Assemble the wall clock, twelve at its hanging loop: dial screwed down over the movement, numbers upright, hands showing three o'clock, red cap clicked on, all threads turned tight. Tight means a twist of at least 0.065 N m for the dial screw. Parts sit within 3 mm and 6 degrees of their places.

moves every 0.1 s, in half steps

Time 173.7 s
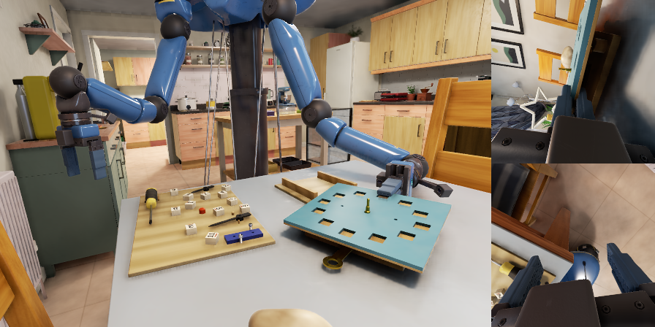C514 R400544414500600500410500543094e424505488 L577555382430506429504600504009e564514469

L500498500
hold
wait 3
L498496500
hold
hold
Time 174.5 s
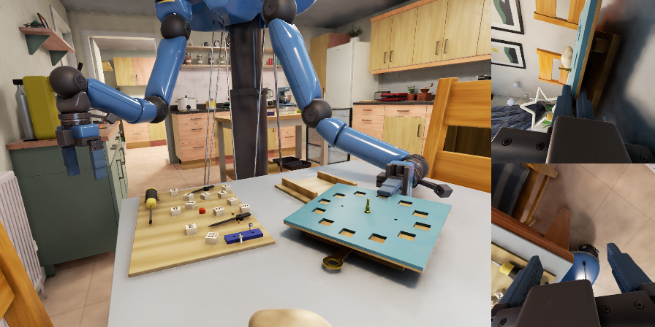C514 R400544414500600500410500543094e424505488 L577555382430506429504600504009e564514469

hold
L498498502500500498538
hold
hold
L500498500500500502500
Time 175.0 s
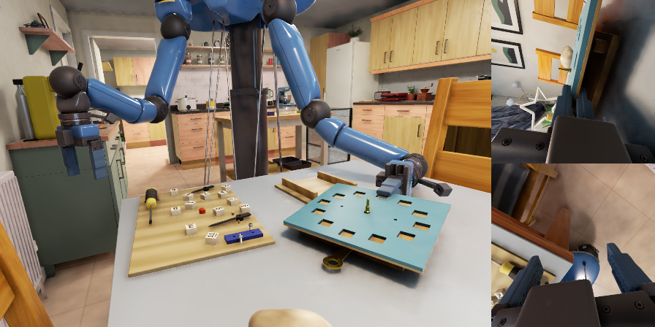C514 R400544414500600500410500543094e424505488 L577555382430507429505600505010e563515469

hold
hold
hold
hold
L508500509
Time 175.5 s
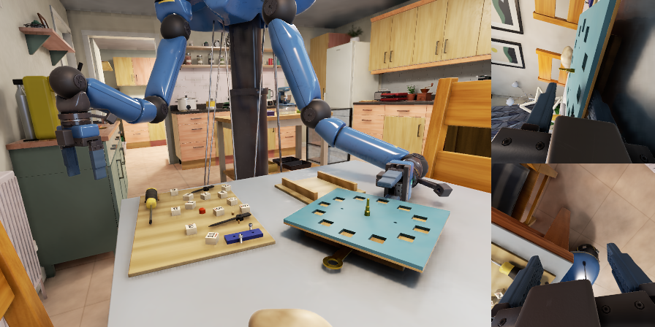C514 R400544414500600500410500543094e424505488 L577555382430507429505600505047e563515469

L521500524
L531500532
L534500534
L526498525
L511498512
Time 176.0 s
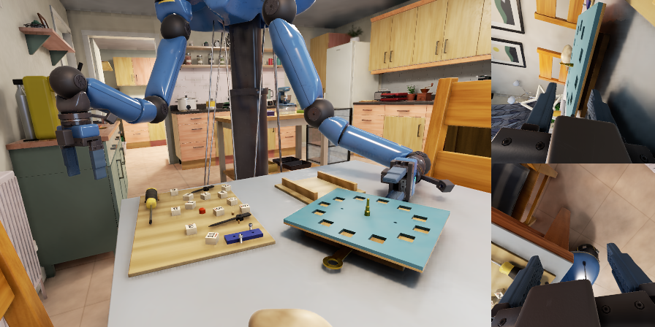C514 R400544414500600500410500543094e424505488 L584555389430507429505600505047e566514471

hold
hold
hold
hold
L502500500
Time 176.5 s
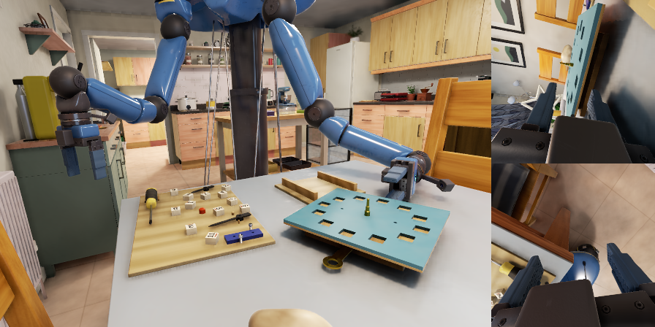C514 R400544414500600500410500543094e424505488 L584555390430507429505600505047e566514471

L502502500
hold
hold
hold
L505486503494498493472
L509472506488496484500
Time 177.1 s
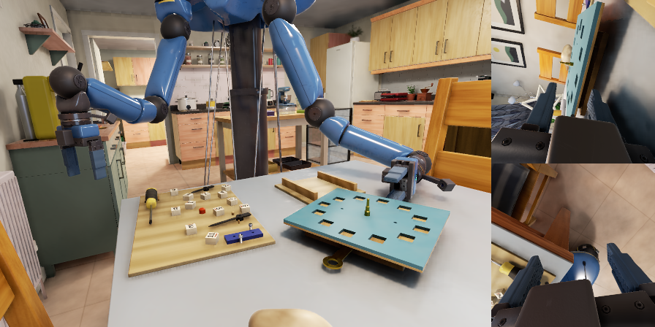C514 R400544414500600500410500543094e424505488 L585554390430507429507600503047e566514471

L517458505485492479500
L523448495481488477500
L531448471479480480500
L533456444479474486500
L535468421480470492500
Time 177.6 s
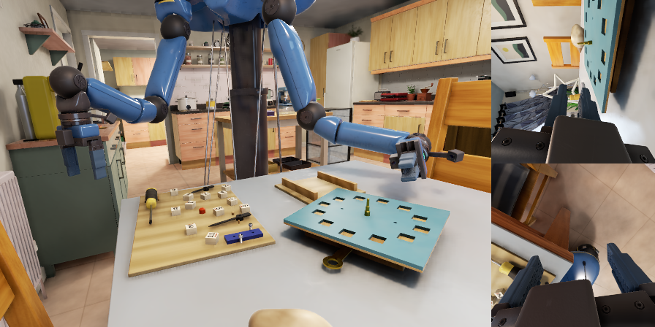C514 R400544415500600500410500543094e424505488 L591542384443506418526596489019e561516475

L536478409483468497500
L535488405488466500500
L533494405490464502500
L530494410492462502500
L529488414494462501500
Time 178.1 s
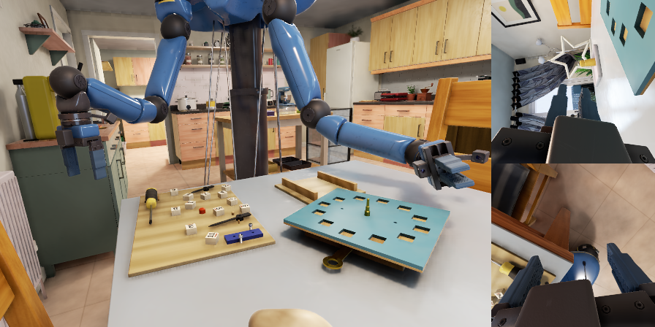C514 R400544414500600500410500543094e424505488 L601538359472496404531594487019e562514467

L527478423494462499500
L526468429493462497500
L523464434496462499500
L520466439498462500500
L513472444501462504500
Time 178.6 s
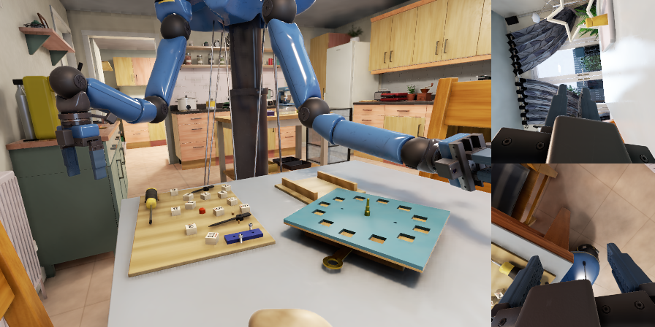C514 R400544414500600500410500543094e424505488 L607530340506491401535593494019e559513461

L506480452506462507500
L499492457510464508500
L490502463515466511500
L477512470519470514500
L467522478522474516500
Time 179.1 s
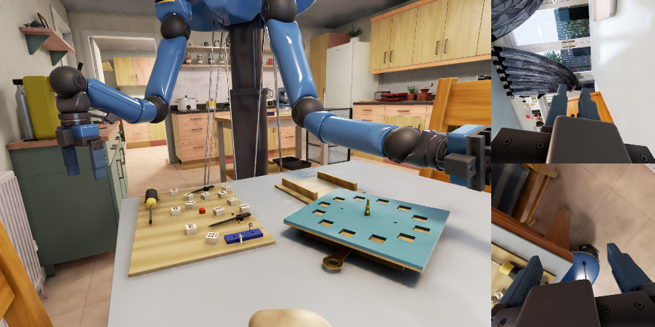C514 R400544414500600500410500543094e424505488 L606529328538504407525596514019e553512455

L458530484526480515500
L449536488530484516500
L438540495532488518500
L431544500532492518500
L420538507532496518500
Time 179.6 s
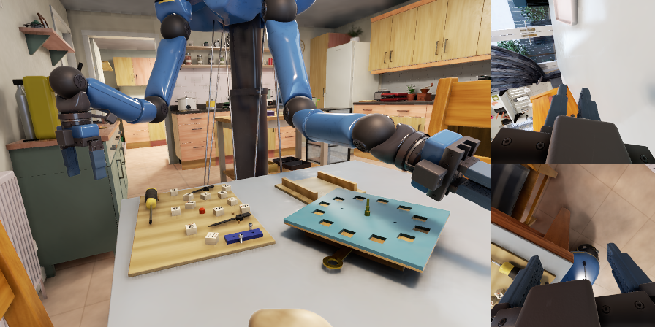C514 R400544414500600500410500543094e424505488 L591539326547535419507590543019e546512451

L411530514532500518500
L402520520532504518500
L395514526532506518500
L392508531532510516500
L393506537531514514500
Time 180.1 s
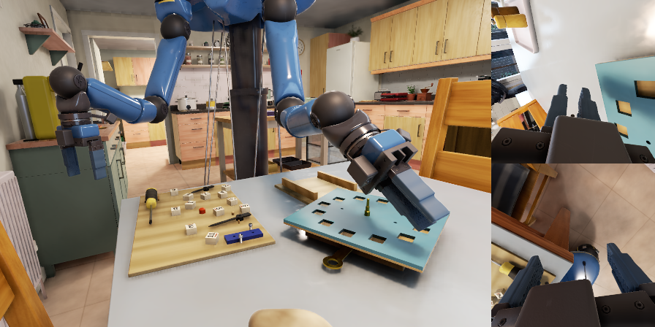C514 R400544414500600500410500543094e424505488 L566544331538562431496576565019e539512451

L394506542531516514500
L397506546530516514500
L402506549530518514500
L408506550529520512500
L413506553529522510500
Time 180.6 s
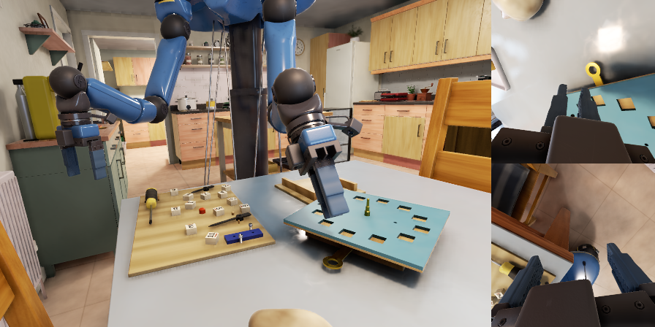C514 R400544414500600500410500543094e424505488 L535546344517584449502552586019e533512452

L417506554530522508500
L424508555530522508500
L429508554530520506500
L436512554530520506500
L442514555530520506500
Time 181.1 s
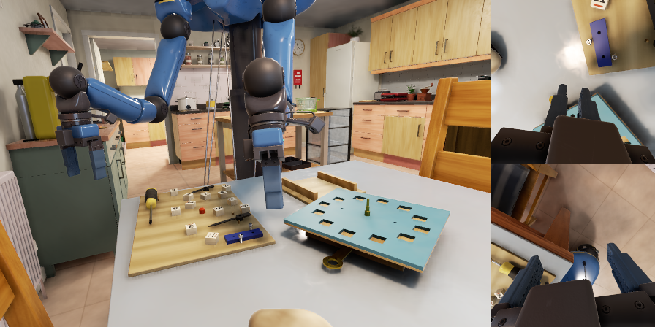C514 R400544414500600500410500543094e424505488 L514548360502596473518527595019e529512451

L450516553531520504500
L457520548531518502500
L472528532526512499500
L489532517522504497500
L499518506512500498500
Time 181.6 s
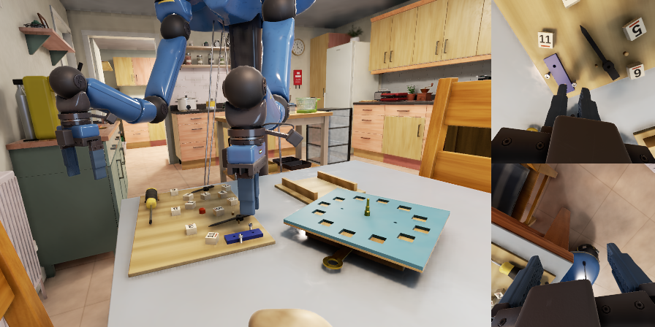C514 R400544414500600500410500543094e424505488 L504554370500600496530504595019e525509447

L500506502504500499500
hold
hold
L500502500500494500500
L502506500500486500500
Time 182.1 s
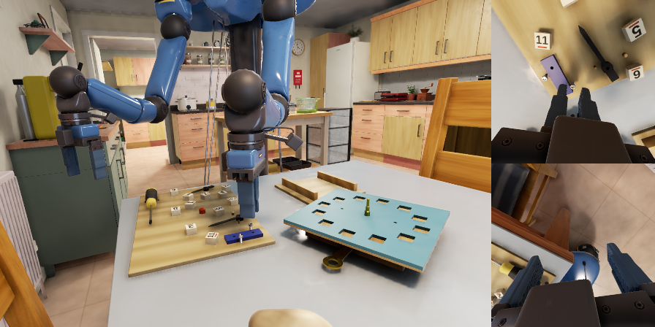C514 R400544415500600500410500543094e424505488 L504556370500600500530500595019e525509447

L502510500500480500500
L500512500500474500500
L500512500500474500500
L500512500500478500500
L500516502500486500500
